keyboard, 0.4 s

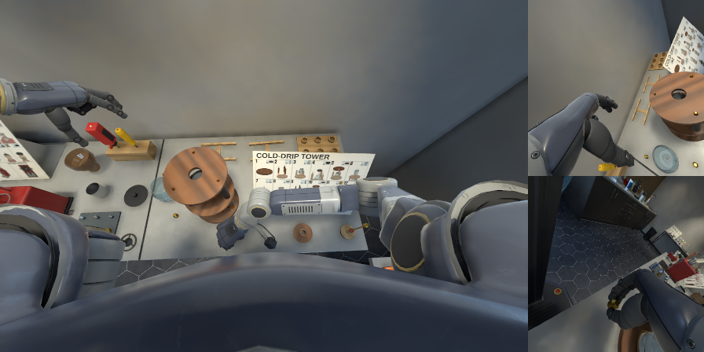R -107 708 65, -5 100 -3, -84 -5 -54, 11, tips 15 32 124, 24 58 125, 6 58 125, -9 41 58, -21 40 53. L -386 365 291, 4 100 4, -61 5 -79, 90, tips 15 6 124, 24 -100 126, 6 -100 125, -10 -41 66, -21 -39 60. Base. Head -3 66. Camera 828, 0 91 41, 100 0 0

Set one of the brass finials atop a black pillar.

R> a18 r105 w14 x11 ring -1 1 0 little 0 1 -1 L> x1
